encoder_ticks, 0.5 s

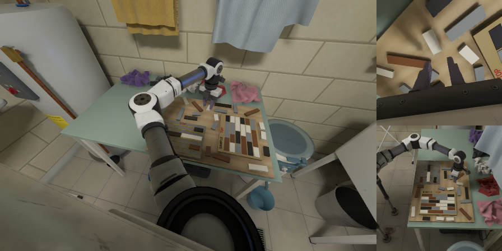R joints -50 95 87 82 86 94 -13, 819 92 844, -1 0 -100, -33 -94 0, 32. Torso joints 532. Base. Camera 244 24 1321, 62 20 -76, 31 -95 0
1478,3124,3039,2979,3022,3116,1906,32,532,0,0,2048

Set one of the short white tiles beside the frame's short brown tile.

1544,3116,3052,2872,3034,3106,1808,32,532,0,0,2048
